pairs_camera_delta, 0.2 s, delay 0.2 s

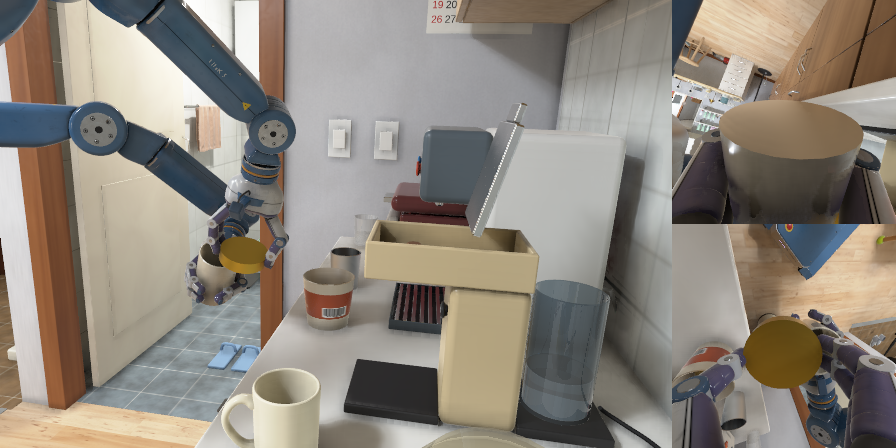R -159 47 848, -26 83 49, -94 -33 6, 73, tips 0 -47 145, 12 42 147, -12 43 147. L -231 127 885, -8 61 -79, 95 28 12, 17, tips 0 22 142, 12 -12 143, -12 -12 143. Camera 418, 3 -97 -24

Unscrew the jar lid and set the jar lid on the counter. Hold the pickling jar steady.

R: position x=+76 y=+74 z=-13 rotation rx=-11.6 ry=+0.8 rz=-8.3 grip=-15 thumb thumb_x=+0 thumb_y=+30 thumb_z=-5 index index_x=+0 index_y=-25 index_z=-4 middle middle_x=+0 middle_y=-24 middle_z=-5 | L: position x=+1 y=-1 z=+0 rotation rx=+0.1 ry=+0.0 rz=-0.2 grip=-15 thumb thumb_x=+0 thumb_y=-19 thumb_z=-7 index index_x=+0 index_y=+7 index_z=-2 middle middle_x=+0 middle_y=+8 middle_z=-2
